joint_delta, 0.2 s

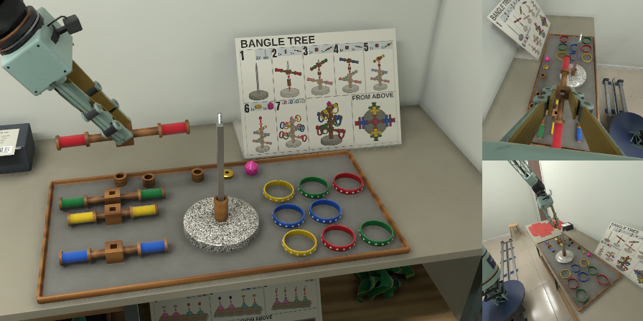R joints -3 31 113 -52 44 135, 745 -149 1064, 9 -55 -83, -100 -2 -10, 33. Torso joints 144. Camera -222 -197 1642, 80 -16 -57, -19 -98 1

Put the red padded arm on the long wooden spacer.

R521472483517525448491
